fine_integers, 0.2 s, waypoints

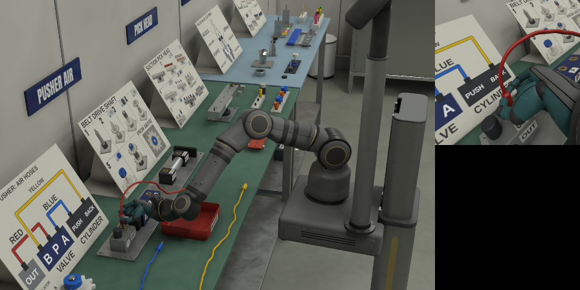R 613 356 86, 72 58 -38, 62 -78 0, 3, tips 15 27 90, 15 48 92, 5 38 52. Camera -166 1662 1058, 30 -84 -44, -94 -33 -2
61336,35636,8612,-22143,-7720,-14784,333,1496,2721,9032,1546,4786,9157,504,3842,5230

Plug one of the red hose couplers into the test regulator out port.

61391,35619,8178,-22137,-7695,-14793,23,1616,3779,8594,1746,3538,8297,506,3811,5192
